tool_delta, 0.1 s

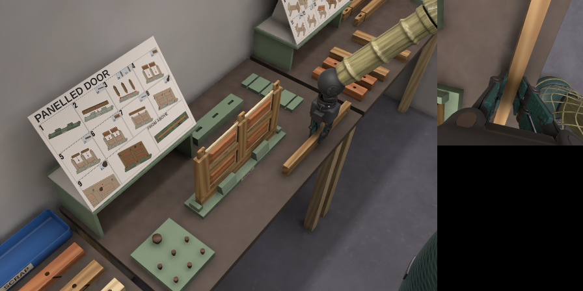R 350 1146 1065, 0 100 0, 76 0 -65, 22. Camera 1187, 0 75 66, 100 0 0

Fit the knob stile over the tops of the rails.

R500500465500500500478
